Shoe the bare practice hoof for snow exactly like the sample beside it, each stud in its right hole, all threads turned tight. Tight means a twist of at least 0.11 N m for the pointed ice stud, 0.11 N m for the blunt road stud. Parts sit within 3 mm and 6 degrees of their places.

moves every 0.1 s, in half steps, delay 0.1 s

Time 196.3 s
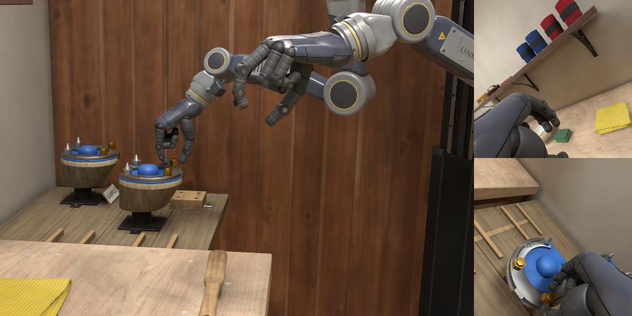C514 R460588620501600500405501469012t515528624i515567625m507543573r490540565l478539559e552545597 L504535475452587486581550530036t515479625i524428625m506428625r490460566l479461559e614542510

R502500501500400500500
R502498501498398499500
R502498501498398499500
R504498502500398500500
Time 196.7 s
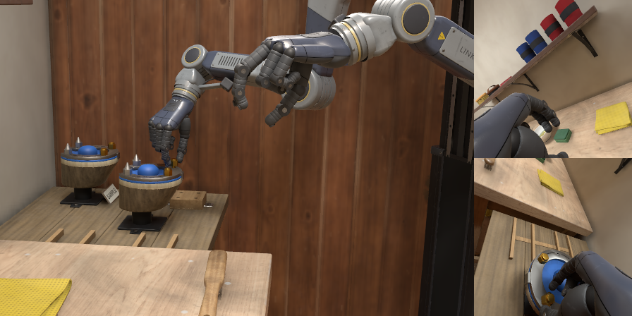C514 R460588620500600500452500412013t515527624i515566625m507544574r490540566l478539559e530543600 L504535475452587486581550530036t515479625i524428625m506428625r490460566l479461559e614542510

R504498502502398501500
R504498502500398500500
R502498501501422498500
R502498501500464500500
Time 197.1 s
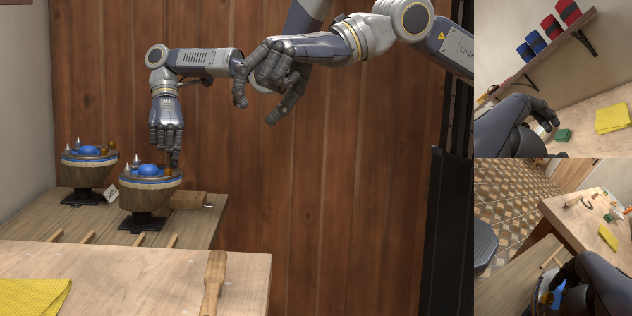C514 R460588620500600500528500404013t515527624i515566625m507544574r490540566l478539559e514536609 L504535475452587486581550530036t515479625i524428625m506428625r490460566l479461559e614542510

hold
hold
hold
hold
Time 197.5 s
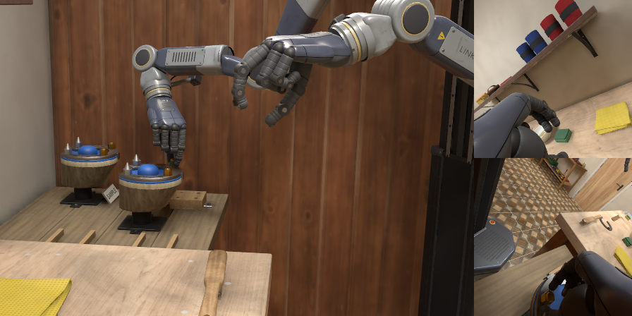C514 R460588620500600500543500410013t515527624i515566625m507544574r490540566l478539559e512535610 L504535475452587486581550530036t515479625i524428625m506428625r490460566l479461559e615542510

hold
R502500496
hold
hold
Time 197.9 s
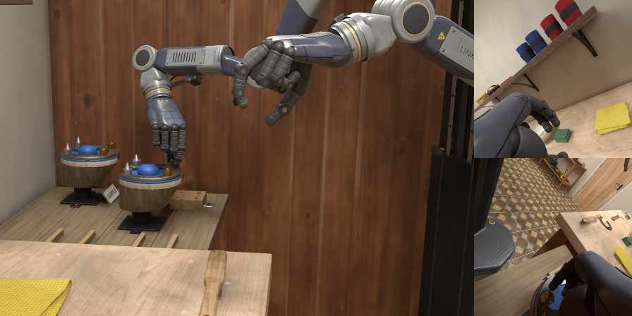C514 R460588620500600500543500410013t515527624i515566625m507544574r490540566l478539559e512535610 L504535475452587486581550530036t515479625i524428625m506428625r490460566l479461559e614542510

hold
Rt500503500i500497500
R503498499500502500500
R503500499500504500500i500497500
R503500499500508500500t500503500i500496500
R502500501500518500500
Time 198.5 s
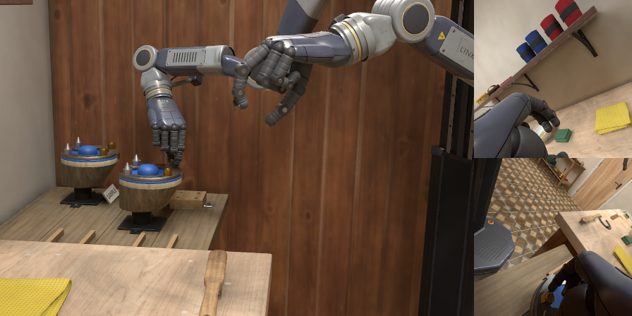C514 R460588620500600500541500409009t515530624i515564625m507544574r490540566l478539559e512535610 L504535475452587486581550530036t515479625i524428625m506428625r490460566l479461559e614542510

R502500501502532501500t500503500i500496500
R503498499502562501500t500498500i500498500
R504498497500592500500t501505499i501494498m500500499
R504500497500606500500t502513496i502487495m500500497r500500497l501500497
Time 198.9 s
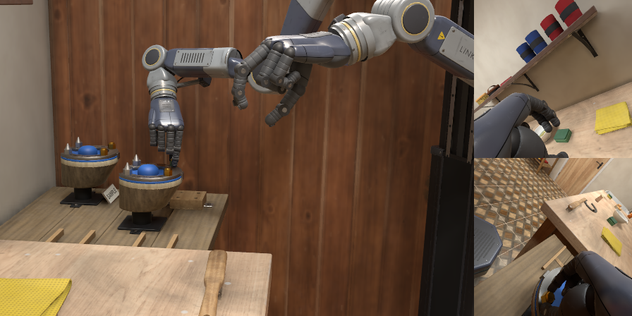C514 R460588620500600500514500401007t515531624i515561626m507544574r490540566l478539559e517538607 L504535475452587486581550530036t515479625i524428625m506428625r490460566l479461559e614542510

R503500499500608500500t503520493i503483493
R503498499502608501500m500500497r500500497
R504498497502608501500t503519494i503484494m500500497r500500497l501501498
R504498497499602502500m500500497l501501498
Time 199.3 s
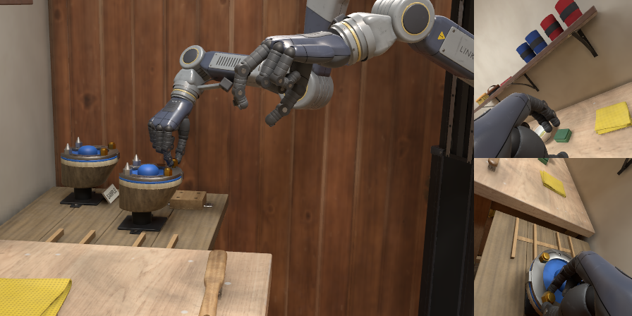C514 R460588620501600501437501422004t515532623i516559625m507544571r490540563l479539557e535544599 L504535475452587486581550530036t515479625i524428625m506428625r490460566l479461559e614542510

R504498497499594502500t503518494m500500497r500500497l500500498
R504498497502586501500i502483493m500500497r500501497l500500498
R504498497502580501500
R502498496502576501500i503482493m500500497r500501498l500501498
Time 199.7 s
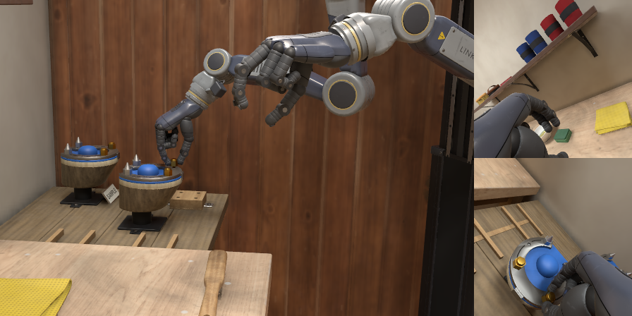C514 R460588620501600500401501484004t514533624i516560625m507544567r490540559l479540554e556545598 L504535475452587486581550530036t515479625i524428625m506428625r490460566l479461559e614542510

R502498496500576500500
R502498496500576500500m500500497r500501498l500501498
R502498496502578501500
R502498496503586499500
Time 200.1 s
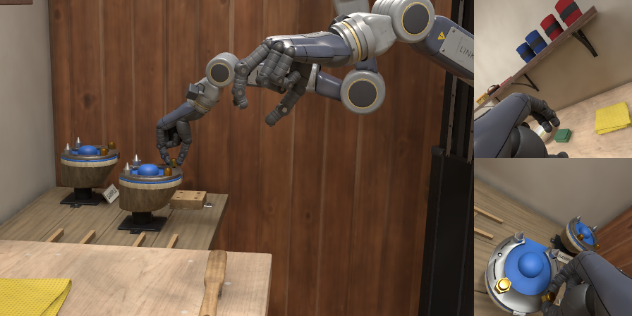C514 R460588620501600499409501542004t515533624i516560625m507544564r490541557l478541552e562544600 L504535475452587486581550530036t515479625i524428625m506428625r490460566l479461559e614542510

R502498496503594499500m500501499r500501499l500501500
R500498496503602499500
R501498498501606498500
R501496498501608498500
